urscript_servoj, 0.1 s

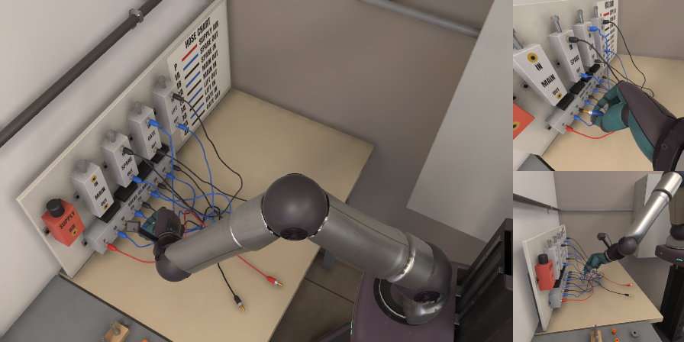R joints -17 46 -8 94 102 -44 4, 671 -28 197, 68 -6 -73, -8 -100 1, 2, tips 15 35 125, 16 58 126, 7 45 63, -10 43 56, -22 41 51. Torso joints 790. Base. Camera 245 507 1280, 16 -57 -80, -96 -27 0
servoj([-0.3023, 0.8115, -0.1338, 1.6379, 1.7851, -0.7653, 0.0771])
rq_move(250)
set_thumb([0.015, 0.035, 0.125])
set_index([0.016, 0.058, 0.126])
set_middle([0.007, 0.045, 0.063])
set_ring([-0.010, 0.043, 0.056])
set_little([-0.022, 0.041, 0.051])
set_torso([0.790])
set_base([0.000, 0.000, 0.0000])

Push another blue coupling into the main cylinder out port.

servoj([-0.1944, 0.9757, -0.0387, 1.2512, 2.0671, -0.9845, -0.2368])
rq_move(255)
set_thumb([0.017, 0.044, 0.122])
set_index([0.017, 0.049, 0.123])
set_ring([-0.010, 0.043, 0.057])
